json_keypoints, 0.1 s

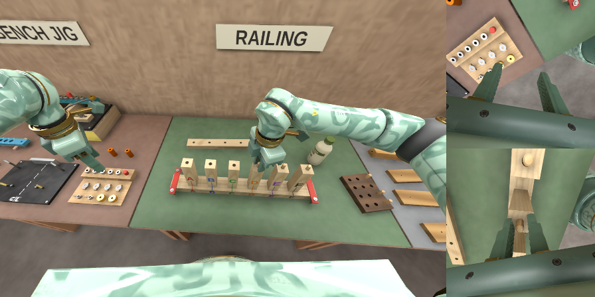R 384 -122 1007, 0 0 -100, -97 -25 0, 21. L 377 352 1055, -1 1 -100, -78 -63 0, 53. Base. Head -1 52. Camera 125 -2 1418, 62 -1 -78, -2 -100 0
{"right": {"points": [383.6, -120.9, 1126.5, 403.7, -116.4, 1006.6, 364.5, -126.6, 1006.5]}, "left": {"points": [378.8, 351.2, 1175.3, 349.1, 329.1, 1055.5, 405.8, 374.7, 1055.2]}, "base": [0.0, 0.0, 0.000], "head": [-0.023, 0.899]}

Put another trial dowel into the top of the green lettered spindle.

{"right": {"points": [383.6, -121.7, 1139.8, 403.6, -117.3, 1019.8, 364.4, -127.4, 1019.7]}, "left": {"points": [379.1, 351.2, 1175.0, 349.1, 329.0, 1055.2, 406.2, 374.8, 1054.8]}, "base": [-0.1, 0.1, 0.000]}
